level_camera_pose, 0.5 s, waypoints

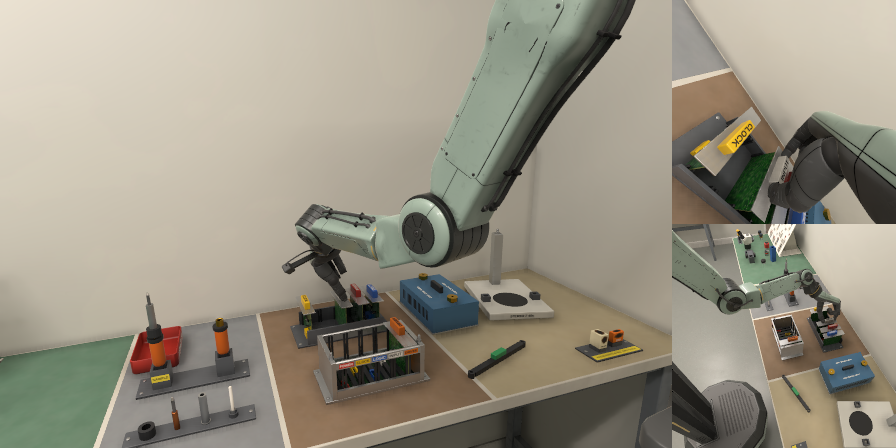R -15 433 976, 39 91 14, -29 -2 96, 26, tips 19 25 148, 20 88 150, 8 53 88, -14 49 78. Base. Camera 1340, -1 26 97, 100 5 0
R496608494539591514471498596026t500500500i500500500m500500500r500500500 B500500500

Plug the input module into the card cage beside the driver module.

R496599494539591514471498596010t502520496i503479495m500499492r500500494
